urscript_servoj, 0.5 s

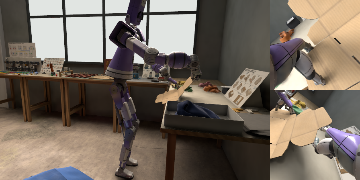R joints 66 32 -50 56 96 -64 -66, 571 -166 951, 6 14 -99, 34 93 15, 0, tips 31 78 96, 27 145 95, 6 40 64, -10 37 59. L joints 36 53 -65 106 10 -51 67, 407 208 812, 2 0 -100, -100 4 -2, 90, tips 16 6 124, 24 -99 125, 6 -98 124, -10 -40 66. Torso joints 524. Base. Camera 427 -1576 1165, -22 96 -20, 97 23 2
servoj([1.1486, 0.5639, -0.8752, 0.9841, 1.6741, -1.1225, -1.1531]) # right
rq_move(255) # right
set_thumb([0.031, 0.078, 0.096]) # right
set_index([0.027, 0.145, 0.095]) # right
set_middle([0.006, 0.040, 0.064]) # right
set_ring([-0.010, 0.037, 0.059]) # right
servoj([0.6242, 0.9210, -1.1284, 1.8488, 0.1675, -0.8900, 1.1729]) # left
rq_move(17) # left
set_thumb([0.016, 0.006, 0.124]) # left
set_index([0.024, -0.099, 0.125]) # left
set_middle([0.006, -0.098, 0.124]) # left
set_ring([-0.010, -0.040, 0.066]) # left
set_torso([0.524])
set_base([0.000, 0.000, 0.0000])

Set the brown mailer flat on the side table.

servoj([1.1473, 0.7442, -0.9299, 1.4291, 1.6602, -1.3693, -1.0911]) # right
rq_move(254) # right
set_index([0.028, 0.142, 0.099]) # right
set_ring([-0.010, 0.038, 0.059]) # right
servoj([0.6268, 0.9146, -1.1332, 1.8348, 0.1788, -0.8886, 1.1657]) # left
rq_move(27) # left
set_thumb([0.014, 0.003, 0.125]) # left
set_index([0.024, -0.098, 0.125]) # left
set_middle([0.006, -0.099, 0.125]) # left
set_torso([0.523])
set_base([0.000, 0.000, -0.0001])
